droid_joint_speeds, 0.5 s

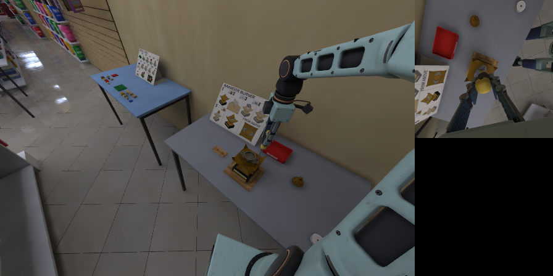R joints 32 22 50 102 -19 65 -78, 479 70 314, 0 0 -100, -98 -21 0, 31. Torso joints 412. Base. Camera -6 162 749, 66 23 -72, 34 -94 0

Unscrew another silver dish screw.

[0.27, 0.17, 0.43, 0.01, -0.27, 0.08, -1.59, 0.85, 0.002, 0.000, 0.000, 0.000]
